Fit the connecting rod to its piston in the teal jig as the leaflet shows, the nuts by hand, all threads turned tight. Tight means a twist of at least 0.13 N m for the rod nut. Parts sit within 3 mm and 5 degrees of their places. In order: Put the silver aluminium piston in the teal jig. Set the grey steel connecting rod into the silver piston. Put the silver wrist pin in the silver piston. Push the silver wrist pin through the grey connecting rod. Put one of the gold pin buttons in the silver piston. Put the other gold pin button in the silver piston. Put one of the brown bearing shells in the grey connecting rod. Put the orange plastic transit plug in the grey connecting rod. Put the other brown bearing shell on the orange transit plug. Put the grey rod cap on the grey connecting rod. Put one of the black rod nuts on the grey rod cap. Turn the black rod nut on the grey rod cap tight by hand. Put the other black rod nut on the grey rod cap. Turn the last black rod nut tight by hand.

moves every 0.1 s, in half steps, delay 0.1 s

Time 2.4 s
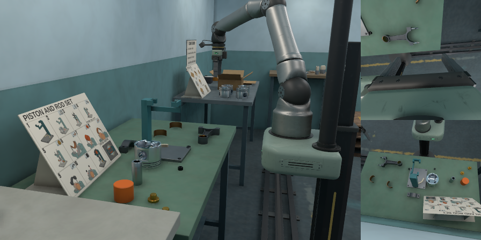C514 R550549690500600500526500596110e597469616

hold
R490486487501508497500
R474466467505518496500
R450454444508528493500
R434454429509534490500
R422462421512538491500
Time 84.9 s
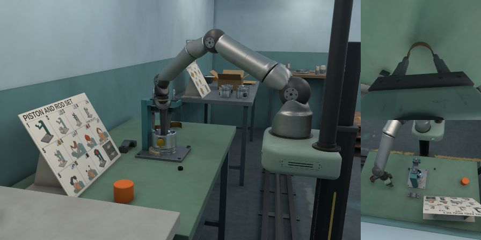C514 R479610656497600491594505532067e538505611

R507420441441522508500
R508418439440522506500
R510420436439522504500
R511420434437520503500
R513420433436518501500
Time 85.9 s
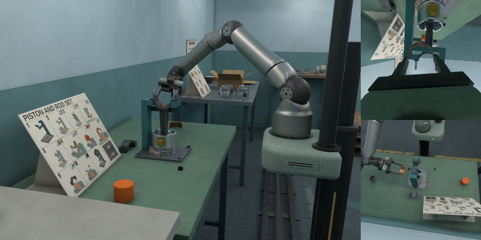C514 R485566620475536410597513479067e558495626

R516450436446504493500
R513470446457502495500
R507488469475500497500
R503496490
hold
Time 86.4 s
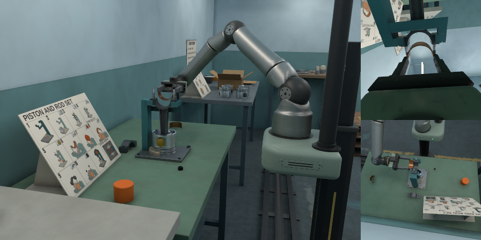C514 R488556607474501403597500474067e561495628

R500500500500500500500
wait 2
R494504479
R488506458498500501500
R486510458
R492516473
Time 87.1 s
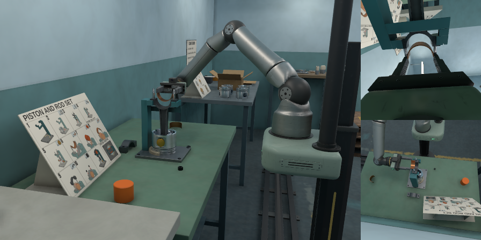C514 R487557602474500403597500474067e560495627

R498520488
R499520496
R500514500
hold
hold
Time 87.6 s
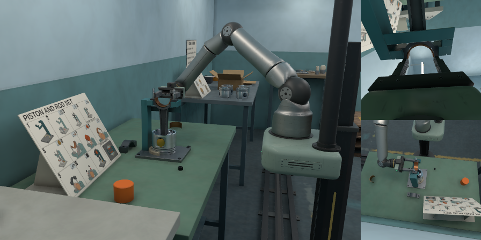C514 R486561599474499403597499474067e558497627

hold
R500502500502500499510
R500502500502500499508
hold
hold
R500492511504500505500
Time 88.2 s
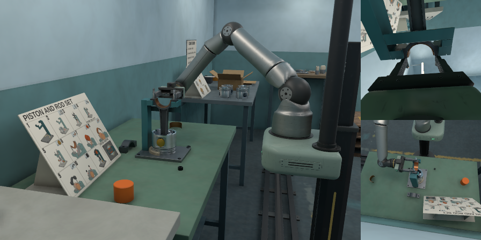C514 R486561598474500403597499474075e558497627

R499476530509500512500
R488448524520500524500
R465422492534498543500
R448416456543494556500
R442432428546492557500
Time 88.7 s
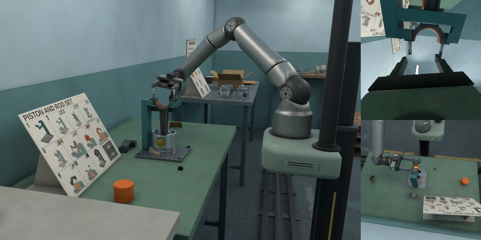C514 R482550601474510404594523476075e561490623

R441458409546490557500
R445486397546486557500
R452510392547482555500
R459528389546478553500
R465542389546474551500
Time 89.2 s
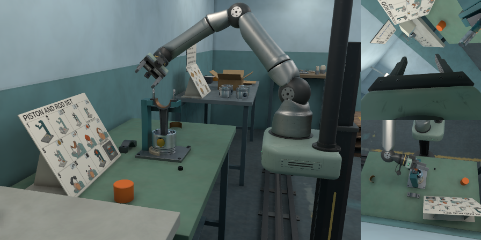C514 R467541576473537411567573510075e560478606

R471552391545472549500
R476560395547470548500
R480564398546466546500
R482568400545462545500
R488574402546460542500
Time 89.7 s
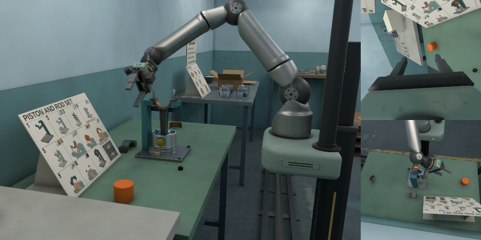C514 R459556546473561425518580558075e554477593

R492578402545458538500
R495578405544456536500
R499582410545452534500
R505584412545450532500
R510588415543448528500
